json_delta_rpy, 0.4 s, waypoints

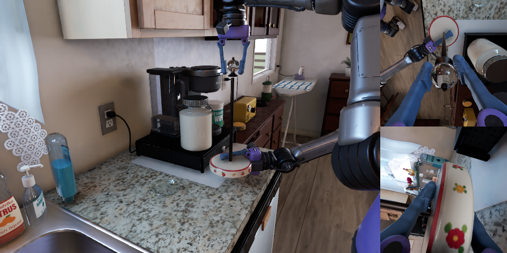R 495 346 78, 21 98 0, -1 0 -100, 26. L 475 335 400, -1 -1 -100, 51 86 -1, 31. Camera -247 649 496, 91 -23 -34, -25 -97 -2

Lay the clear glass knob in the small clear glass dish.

{"right": {"position": {"x": -0.8, "y": -0.4, "z": 1.2}, "rotation": {"roll": 0.1, "pitch": -0.5, "yaw": 0.0}, "grip": 0.00}, "left": {"position": {"x": -0.2, "y": -0.4, "z": 2.6}, "rotation": {"roll": 0.5, "pitch": -0.7, "yaw": 51.3}, "grip": 0.21}}
